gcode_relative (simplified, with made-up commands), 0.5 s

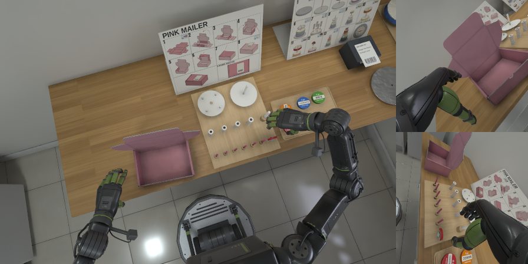R 445 -350 157, 1 1 -100, 62 78 1, 60, tips 15 10 124, 21 84 125, 4 84 125, -13 84 122, -27 87 109. L 413 271 171, 24 -9 -97, -90 34 -26, 96, tips 15 12 123, 21 -106 124, 4 -106 125, -12 -107 122, -27 -101 104. Base. Camera 334 10 1050, 21 -7 -97, -31 -95 0

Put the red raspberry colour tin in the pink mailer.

T1 G91 G1 X-0.3 Y0.4 Z0.2 A0.0 B0.0 C0.0 S59.9
T2 G91 G1 X-0.2 Y0.3 Z0.1
M100 (base) 9.5 -55.1 -0.5
